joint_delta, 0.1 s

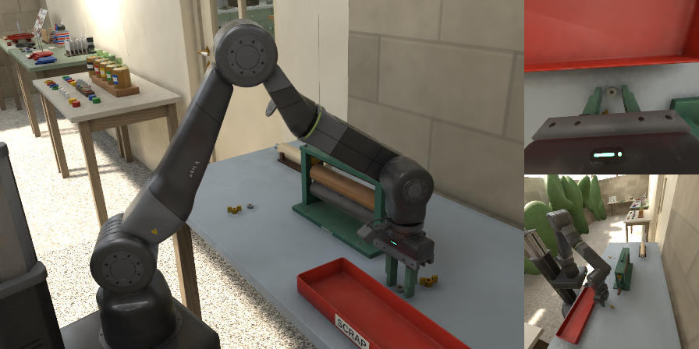R joints 33 42 82 0 56 -24, 461 -339 13, 0 0 -100, 17 99 0, 36. Torso joints 343. Base. Camera -256 -797 619, 59 71 -40, 75 -66 -6

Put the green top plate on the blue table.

R499486494500520491500
